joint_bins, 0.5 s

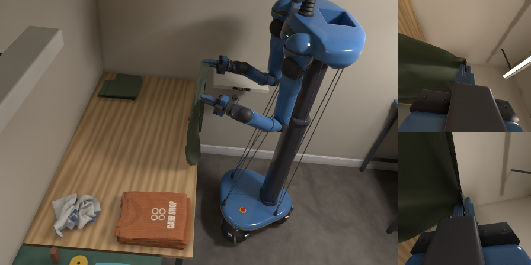R joints -36 -17 141 -56 -45 -47, 478 -92 508, 100 0 6, -6 0 100, 7. L joints 34 -12 138 74 -63 36, 480 256 507, 90 -42 5, -6 -1 100, 3. Torso joints 841. Base. Camera 553 1621 1479, -4 -75 -66, -99 -3 10

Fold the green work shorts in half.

128 128 128 127 128 128 14 129 128 128 130 128 127 13 128 128 128 128
